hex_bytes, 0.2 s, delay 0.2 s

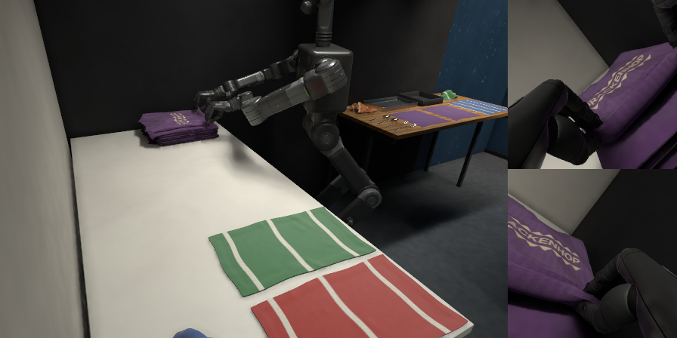R -304 546 1813, -52 84 -15, -81 -54 -23, 2, tips 19 31 124, 22 49 125, 2 47 126, -12 47 122, -28 49 109. L -217 547 1643, -54 84 -5, 83 55 8, 4, tips 9 -30 124, 22 -49 125, 3 -50 127, -12 -48 122, -27 -49 110. Base. Camera 1442, 1 45 89, 100 -2 0

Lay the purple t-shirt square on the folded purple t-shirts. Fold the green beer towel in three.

8007FC803800800800FFF8008008008008008008008008008008008008008008007FF804806800800800FFF800800800800800800800800800800800800800800800800800800
